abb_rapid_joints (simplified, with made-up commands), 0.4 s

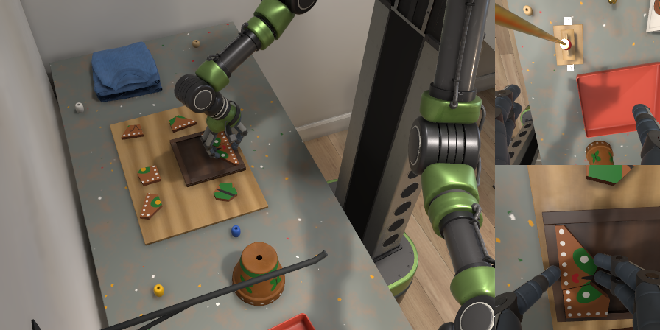R joints -13 -1 72 12 -108 18, 347 -135 41, 1 0 -100, 100 -8 1, 39, tips 0 -29 145, 12 27 147, -12 27 147. L joints 59 20 82 39 -89 110, 415 632 258, 1 -1 -100, 96 -27 2, 126, tips 0 75 145, 12 -74 147, -12 -74 147. Torso joints 807. Base. Camera 756 754 1164, -30 -56 -77, -88 47 0
T_ROB_R: MoveAbsJ [-13.3,-0.9,71.7,12.1,-108.2,18.0], v10, fine, tool0;
T_ROB_R: g_MoveTo 38.9;
T_ROB_R: Set_thumb [0.0,-28.8,145.4];
T_ROB_R: Set_index [11.5,27.3,146.7];
T_ROB_R: Set_middle [-11.5,27.1,146.6];
T_ROB_L: MoveAbsJ [58.7,19.6,82.2,39.2,-89.0,109.7], v10, fine, tool0;
T_ROB_L: g_MoveTo 126.1;
T_ROB_L: Set_thumb [0.0,75.2,145.4];
T_ROB_L: Set_index [11.5,-74.1,146.5];
T_ROB_L: Set_middle [-11.5,-74.1,146.5];
Set_torso [807.4];
Set_base [0.0,0.0,0.0];

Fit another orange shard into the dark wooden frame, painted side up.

T_ROB_R: MoveAbsJ [-13.3,-2.2,74.9,10.4,-109.4,15.7], v40, fine, tool0;
T_ROB_R: g_MoveTo 48.5;
T_ROB_R: Set_thumb [0.0,-35.4,145.4];
T_ROB_R: Set_index [11.5,34.4,146.7];
T_ROB_R: Set_middle [-11.5,34.2,146.6];
Set_base [0.1,0.0,0.0];
